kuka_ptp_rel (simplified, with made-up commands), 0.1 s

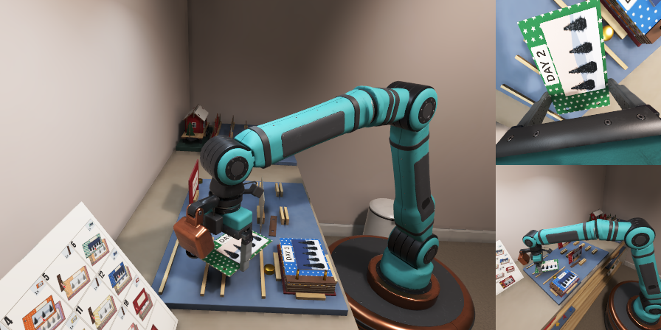R joints 65 20 82 0 78 -22, 404 -722 82, 0 0 -100, 68 73 0, 104. Base. Camera 969 -741 532, -92 10 -38, 9 99 5

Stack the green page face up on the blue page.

PTP_REL {A1 -0.98, A2 -1.34, A3 0.53, A4 -0.05, A5 0.76, A6 -2.84}
GRIP(98.2)
